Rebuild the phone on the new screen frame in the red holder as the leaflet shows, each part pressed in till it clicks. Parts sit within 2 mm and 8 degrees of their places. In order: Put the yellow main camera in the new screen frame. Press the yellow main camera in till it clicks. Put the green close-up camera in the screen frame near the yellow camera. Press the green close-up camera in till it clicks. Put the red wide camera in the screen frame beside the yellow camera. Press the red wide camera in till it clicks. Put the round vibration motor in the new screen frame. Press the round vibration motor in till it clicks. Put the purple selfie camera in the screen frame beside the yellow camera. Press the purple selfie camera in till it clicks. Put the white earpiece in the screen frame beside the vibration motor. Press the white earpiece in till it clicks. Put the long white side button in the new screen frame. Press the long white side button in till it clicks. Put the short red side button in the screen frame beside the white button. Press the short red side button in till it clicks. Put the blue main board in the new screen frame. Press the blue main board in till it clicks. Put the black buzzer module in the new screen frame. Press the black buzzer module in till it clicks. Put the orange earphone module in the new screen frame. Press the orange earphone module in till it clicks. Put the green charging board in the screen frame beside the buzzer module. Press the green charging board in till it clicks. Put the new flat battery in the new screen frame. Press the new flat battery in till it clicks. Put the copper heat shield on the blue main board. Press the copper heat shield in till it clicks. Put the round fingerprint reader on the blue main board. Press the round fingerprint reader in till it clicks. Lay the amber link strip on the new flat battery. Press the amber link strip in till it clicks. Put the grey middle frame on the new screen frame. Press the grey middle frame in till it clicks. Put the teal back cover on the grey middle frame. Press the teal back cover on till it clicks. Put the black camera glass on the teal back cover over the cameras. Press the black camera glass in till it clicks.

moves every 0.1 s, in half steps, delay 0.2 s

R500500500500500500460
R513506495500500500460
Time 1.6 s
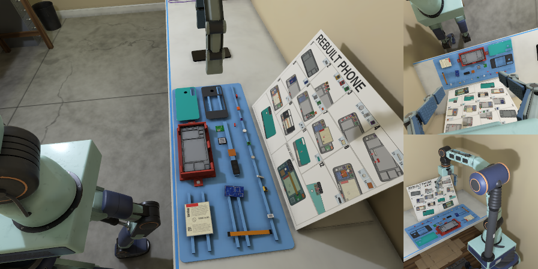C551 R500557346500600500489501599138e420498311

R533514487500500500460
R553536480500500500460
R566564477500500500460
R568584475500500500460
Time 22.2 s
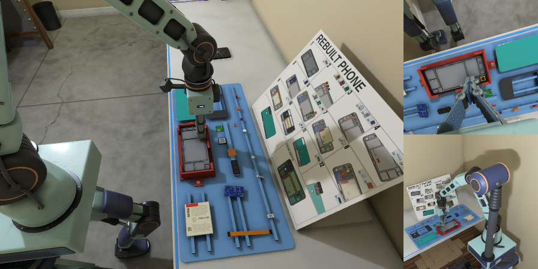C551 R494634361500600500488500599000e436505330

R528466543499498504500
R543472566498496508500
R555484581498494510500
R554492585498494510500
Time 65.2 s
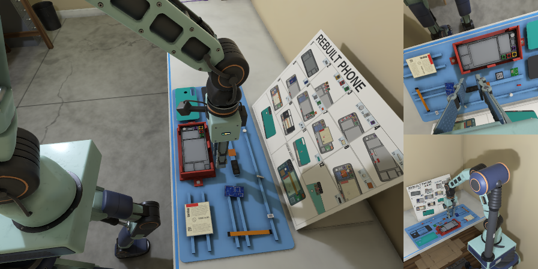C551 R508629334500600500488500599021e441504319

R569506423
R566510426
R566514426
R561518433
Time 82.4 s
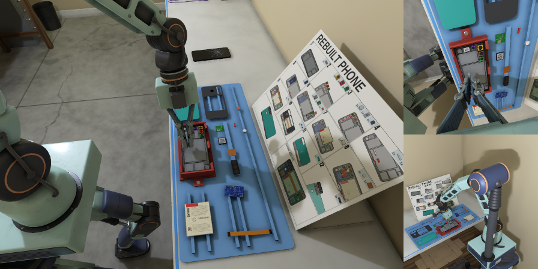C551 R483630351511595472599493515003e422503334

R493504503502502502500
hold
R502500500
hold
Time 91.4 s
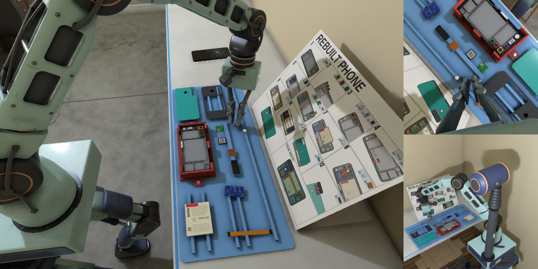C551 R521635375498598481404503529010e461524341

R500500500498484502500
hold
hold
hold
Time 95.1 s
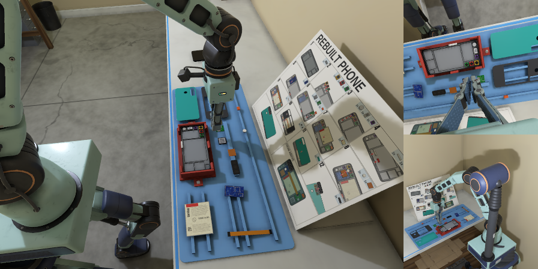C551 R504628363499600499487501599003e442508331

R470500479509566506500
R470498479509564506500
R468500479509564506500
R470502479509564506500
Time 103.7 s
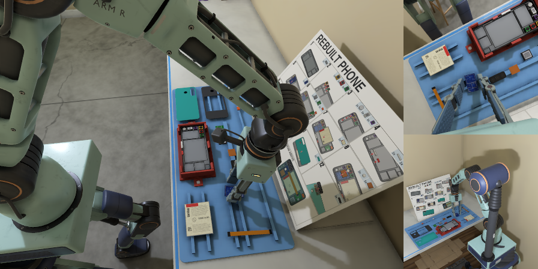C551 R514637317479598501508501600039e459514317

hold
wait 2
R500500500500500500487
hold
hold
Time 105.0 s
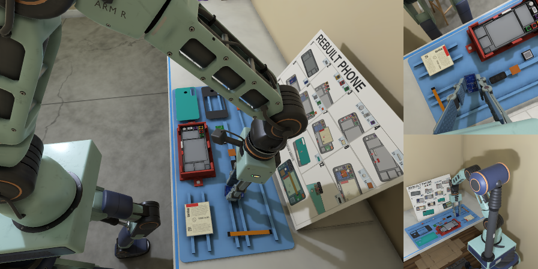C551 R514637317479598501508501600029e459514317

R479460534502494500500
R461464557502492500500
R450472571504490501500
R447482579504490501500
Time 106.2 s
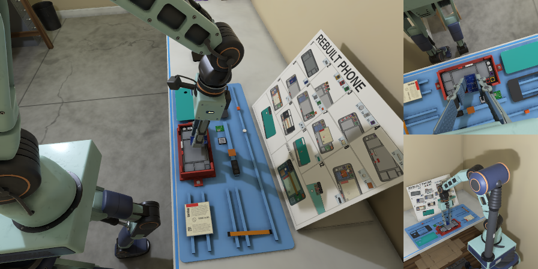C551 R490628354479598503491495599029e441506323

R491510514
hold
R500500500502500500500
hold
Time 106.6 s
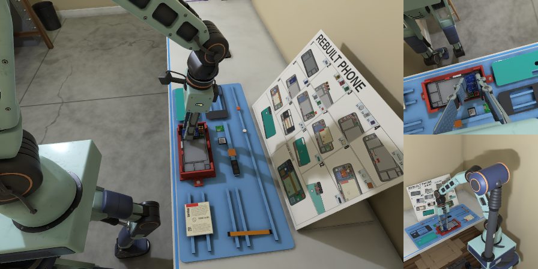C551 R485632362479598503488495599029e441506326

hold
hold
R500502500500500502500
R500504500499498504500
R500504500
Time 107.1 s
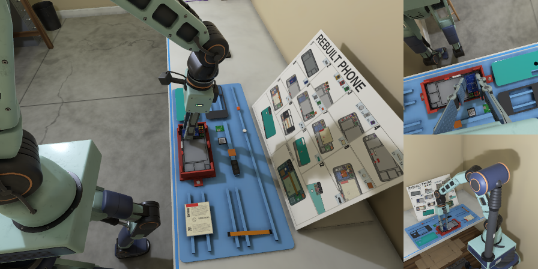C551 R485632362479598504488494599029e442506326

R500504500
R500504498
R500504500
hold
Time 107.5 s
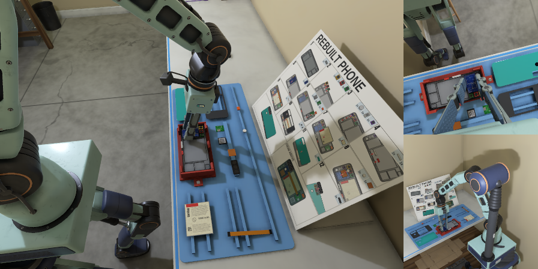C551 R485632362477597503487494599029e443507327

R500502500
hold
hold
R500500500500500500505
hold
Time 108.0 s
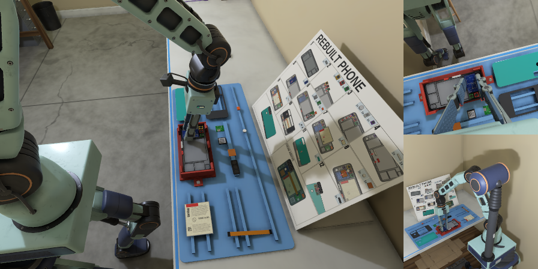C551 R485633362477597503487494599029e443507327

hold
hold
R500500500
R500496500499502494500
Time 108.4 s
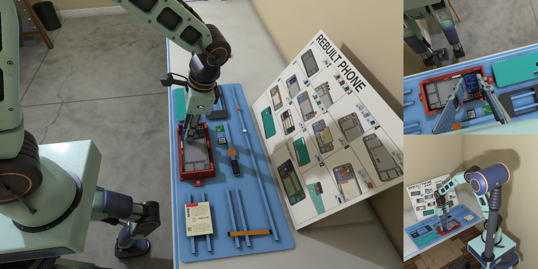C551 R485633362477597503487494599034e443507327

R502492500499502487500
R502492500496500479500
R504498501494500472500
R502500502495502474500
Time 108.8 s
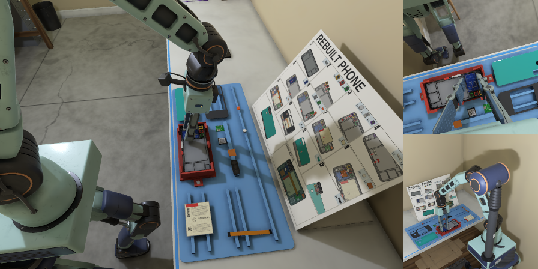C551 R485632362482598503488495599034e441506326

R502500502497502483500
R502500500498500491500
hold
hold
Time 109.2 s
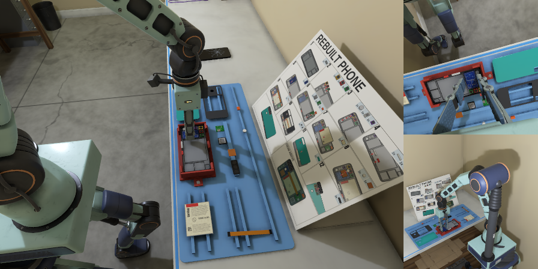C551 R486632363499600500488500599034e433503325

hold
R500504500500502500466
R500506502500504500500
R500514502
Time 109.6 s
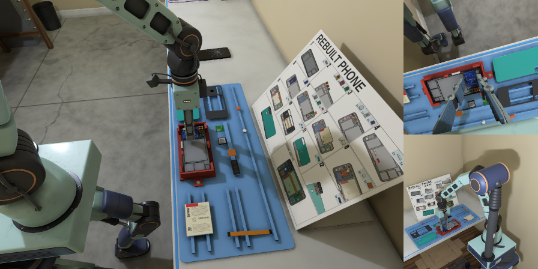C551 R486632363500600499488501599034e432503326

R500518500
R500520498502498498500
R500520498
R500526498500498502500
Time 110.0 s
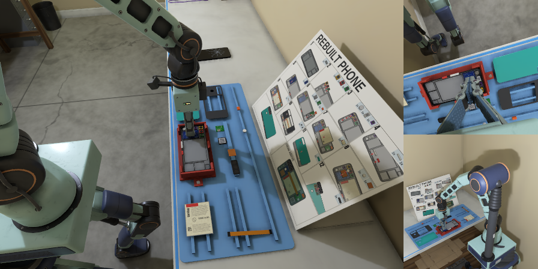C551 R486634363501600500489500599000e434503326

R500532498
R500536498498498502500
R500540498
hold
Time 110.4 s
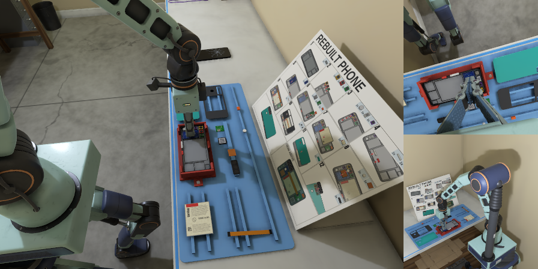C551 R485634363501600500489500599000e434503327

R500538498
R500526498
R500512498
R500510498
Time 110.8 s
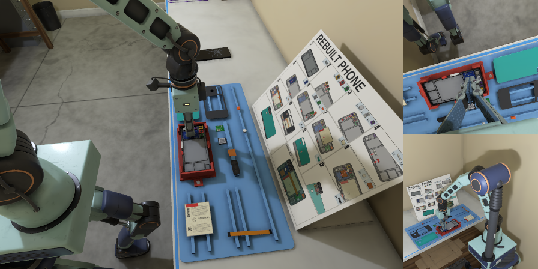C551 R485634363501600500489500599000e434503327

hold
hold
R507492497500500500527
R517476497
R548470494
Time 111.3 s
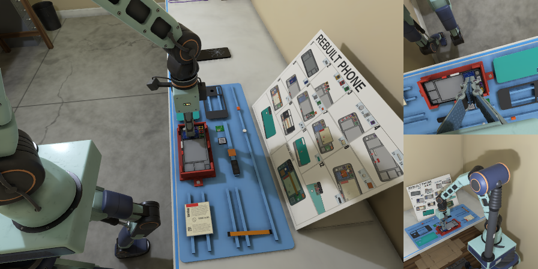C551 R486634363500600500488500599000e434504326

R579478492
R594502489
R588522490
R563532493
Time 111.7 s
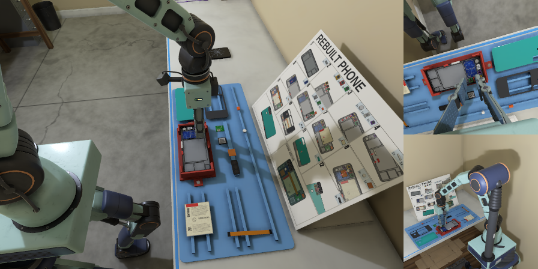C551 R498629361500600500488500599033e440506327

R538532496
R515518497
hold
hold
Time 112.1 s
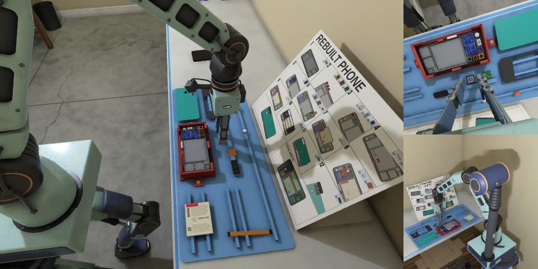C551 R509635360500600499488501599033e448510330

hold
R500502500
R500506500
R500510500
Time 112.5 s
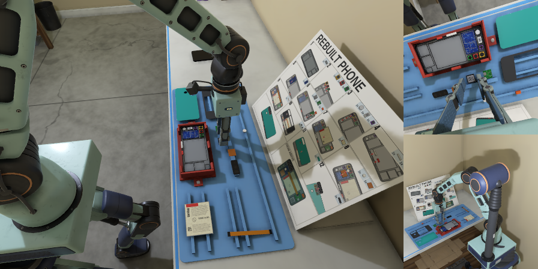C551 R510635360500600500488501599033e448510330

R500512502500500502500
R498512500
R500512500
R500508500
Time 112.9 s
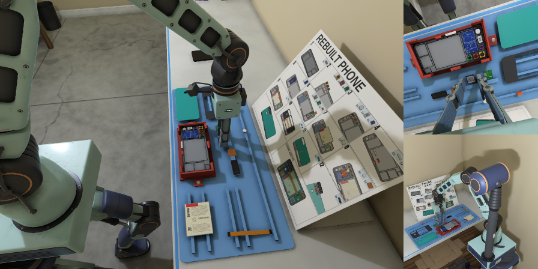C551 R510637360500600499488501599033e449511330

R500506500
hold
hold
R500502500500500500490
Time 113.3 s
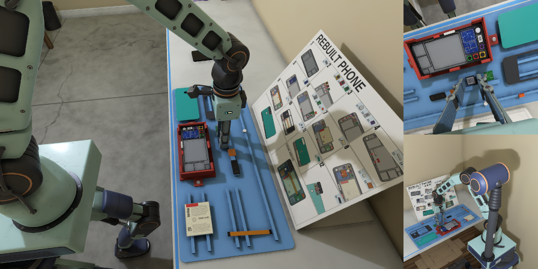C551 R510639360500600499488501599033e450512331

R500502500500500500490
R500502500500500500489
hold
hold
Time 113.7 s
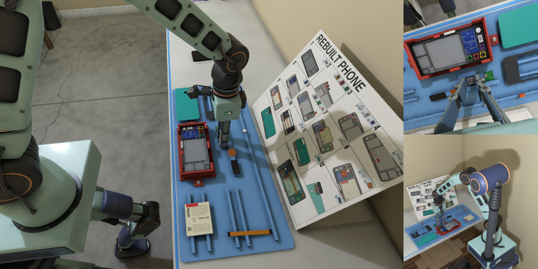C551 R510639360500600499488501599024e450512331

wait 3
R496484497
R491464492498500500500
R471454472494500499500
R453456449492500498500
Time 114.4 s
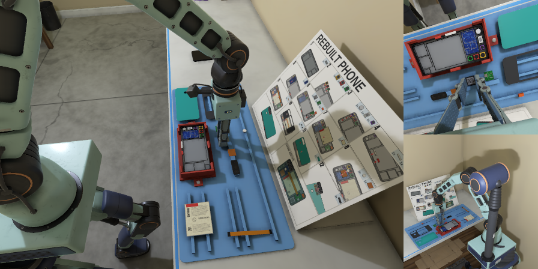C551 R509635359500600499488501599023e448510329

R438468434492500498500
R433482429492500500500
R433496429490500500500
R437506432492500500500
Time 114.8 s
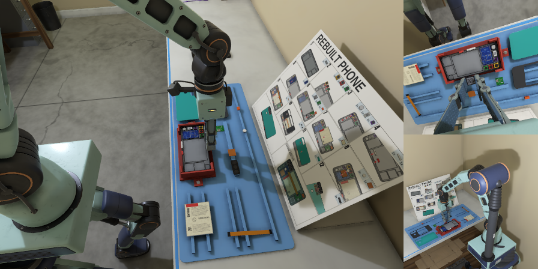C551 R499629348501600494488506599023e438504324

R451514449494500501500
R470516467
R488512487
R497504495
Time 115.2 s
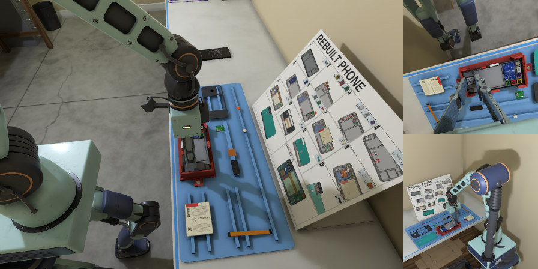C551 R486631335502599489488511599023e427500317

R500500500
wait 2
R502502500
R502504500
R500506500
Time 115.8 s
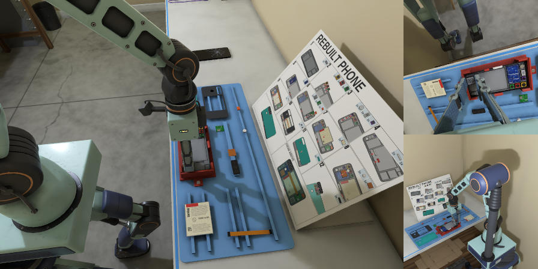C551 R486631335501599489488511599023e427500317

hold
R500504500
R500504500
hold
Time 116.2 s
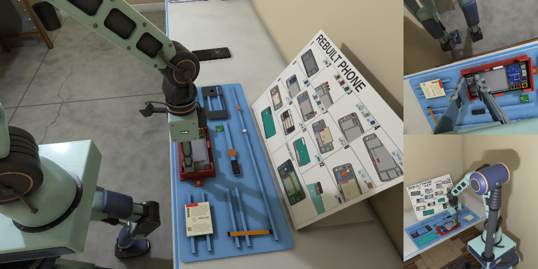C551 R486632335501599489488511599023e428500317

hold
hold
R500500500500500500505
hold
hold
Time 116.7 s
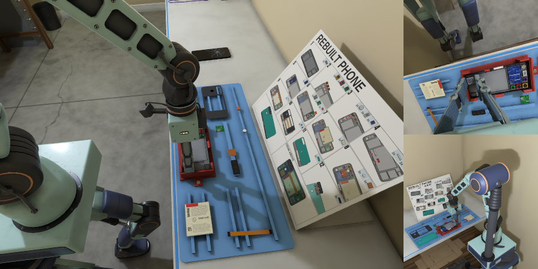C551 R486633335501599489488511599023e428500318

hold
R500498500504500501500
R500494498508500502500
R500492498512500502500
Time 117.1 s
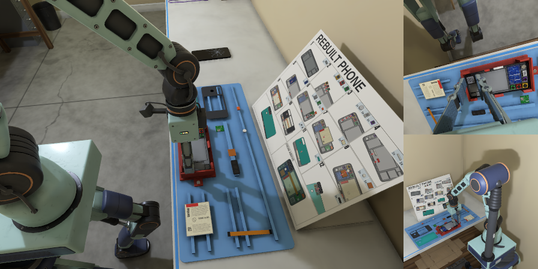C551 R486632335501599489488511599029e428500317

R500496498514500503500
R500498498512500500500
hold
R500500500
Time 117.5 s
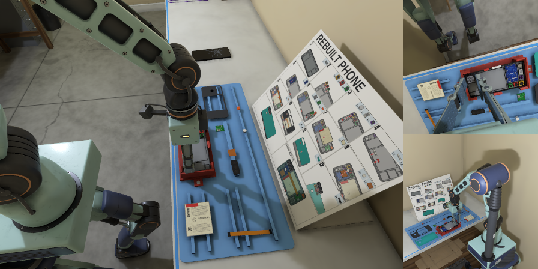C551 R486631334499600498488502599028e427499314

hold
hold
R501502506500500500472
R501506513
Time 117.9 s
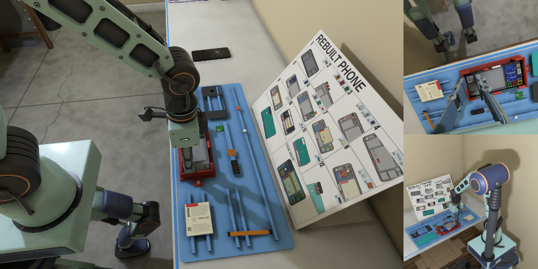C551 R486631334500600500488500599029e427499314

R502510511
R499512504
R500512500
R500512500
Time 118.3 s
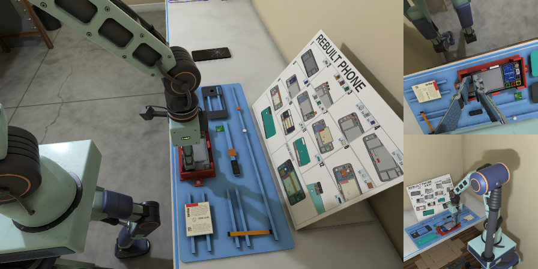C551 R486633336500600499488500599000e428500316

R500514500
R500520500
R500524500
R500530500
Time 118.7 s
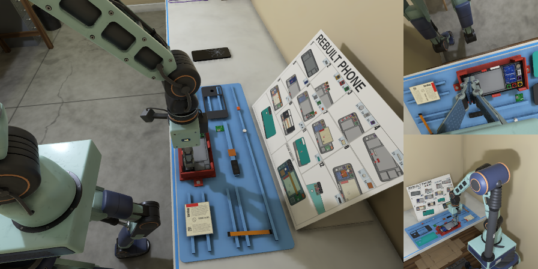C551 R486634336500600500488500599000e429500316

R500534500
R500538500
hold
R500536500
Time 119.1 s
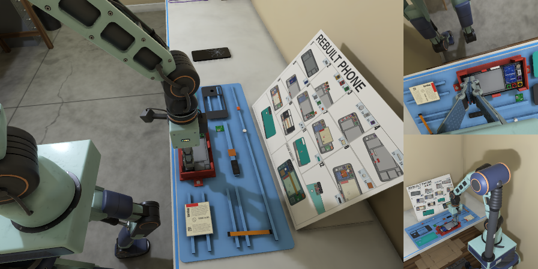C551 R486634336500600500488500599000e430500316

R500524500
R500512500
R500510500
hold
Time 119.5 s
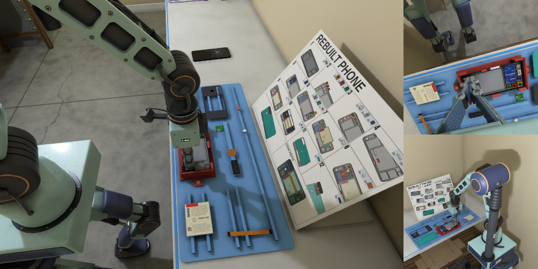C551 R486634336500600500488500599000e429500316

hold
R505496507500500502517
R512484519
R528478543
R541480566
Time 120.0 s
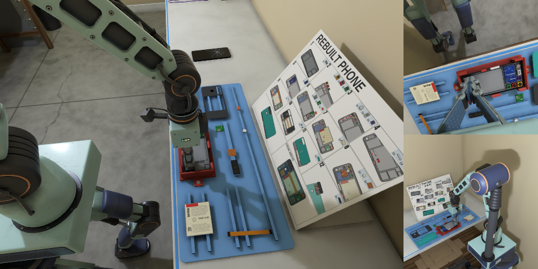C551 R486634336499600499488501599000e429500316

R551488578
R554492583
R554496583
R554498585
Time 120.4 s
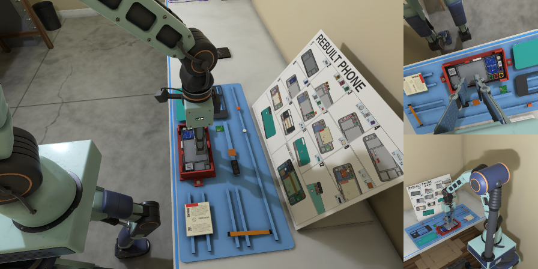C551 R494630349499600499488501599023e434503321

R552502582
R552504582
R554506583e538540553
R553508580
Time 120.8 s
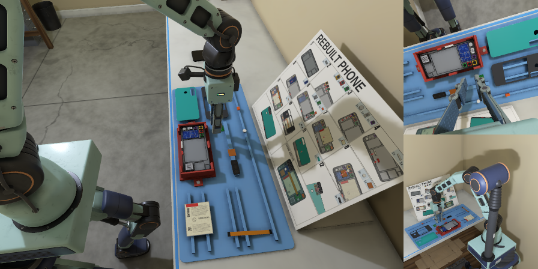C551 R508629369499600499488501599023e447511334

R551512578
R548518573
R535518556
R523516535
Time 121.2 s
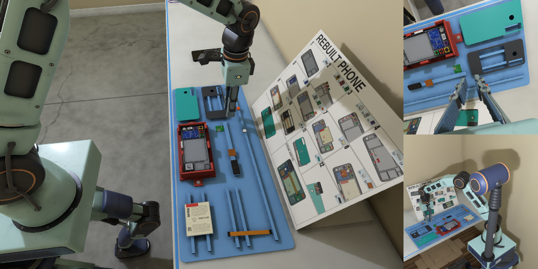C551 R518631384499600498488501599023e454519342

R511510515
hold
hold
hold
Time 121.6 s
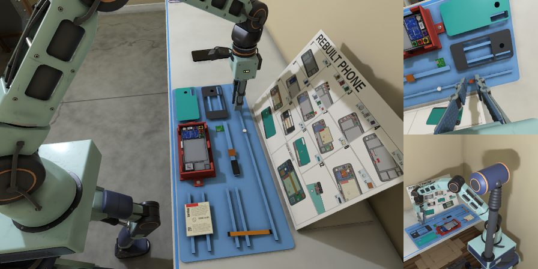C551 R523634393499600499488501599023e459527348

R500500500500500498500
R500504500
R500510498
R500512498
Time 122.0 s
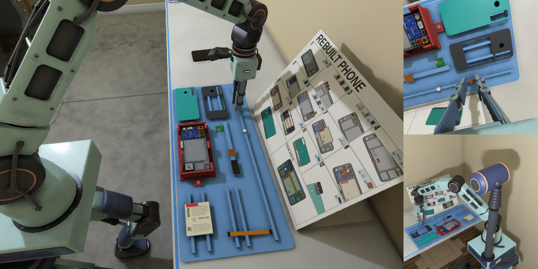C551 R524634393500600499488501599023e459526348

R500512498
R500510500
R500510500
R500506500
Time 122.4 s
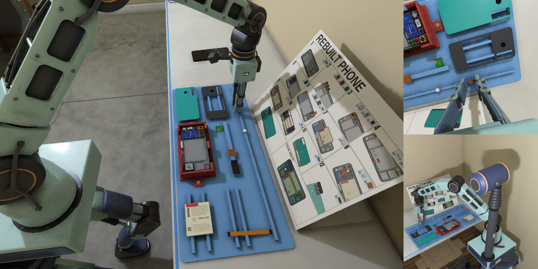C551 R524636393500600499488501599023e459527348

hold
hold
R500502500500500500490
R500502500500500500490
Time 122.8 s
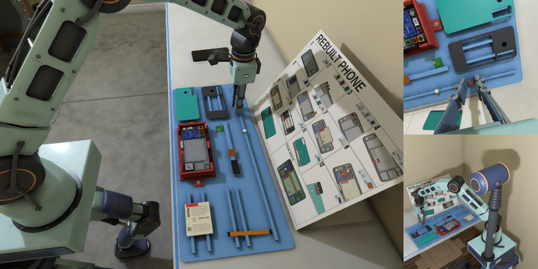C551 R524637393500600499488501599023e459527348

R500502500500500500490
hold
hold
R500500500500500500497
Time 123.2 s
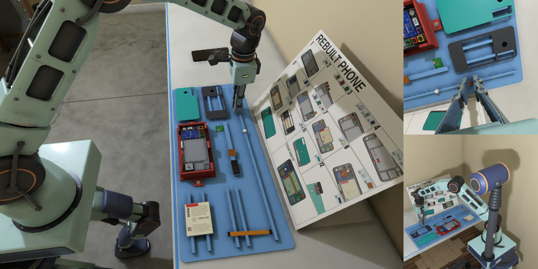C551 R524638393500600499488501599013e459527348

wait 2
R497482493
R492464482498500500500
R477458452494500499500
R465464425490500500500
R458474406490500500500
